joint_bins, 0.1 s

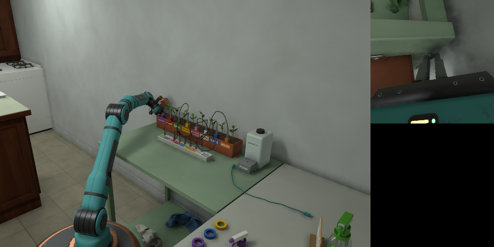R joints -41 39 62 -51 89 104, 878 488 25, 43 -66 -62, 84 55 0, 12. Base. Camera -296 -1232 816, 57 73 -37, 79 -61 1

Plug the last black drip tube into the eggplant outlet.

127 127 122 128 132 121 1 128 128 128
